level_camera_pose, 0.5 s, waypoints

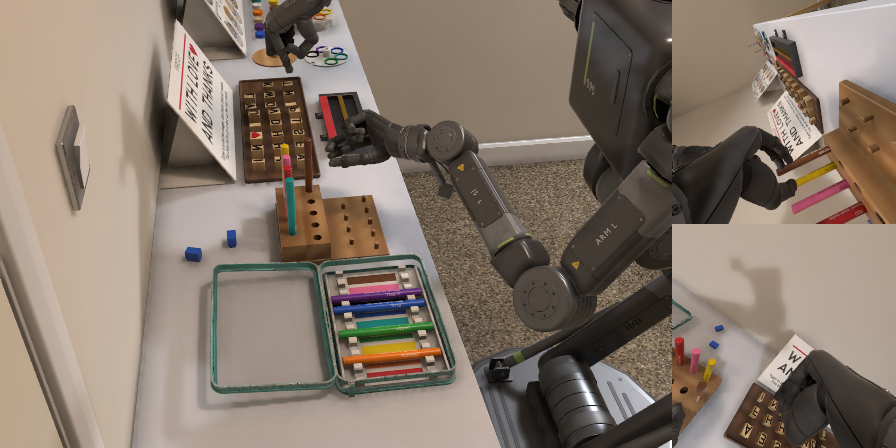R -90 599 1265, 0 100 0, -99 0 -13, 0, tips 21 44 80, 18 47 124, 6 44 75, -10 40 67, -22 39 60. L -7 716 1141, -95 28 -13, 13 1 -99, 20, tips 15 -29 124, 24 -64 126, 7 -64 125, -10 -40 66, -22 -40 59. Base. Camera 851, -1 61 80, 100 1 0
R477650566500600500401500487000t500500500i500500500m500500500r500500500l500500500 L498679535405528487513501401020t500500500i500500500m500500500r500500500l500500500 B500500500

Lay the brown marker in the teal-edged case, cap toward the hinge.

Rt500501500i500501500r500500501l500500501 L487684540402512488513500401014t500496500i500505500m500504500
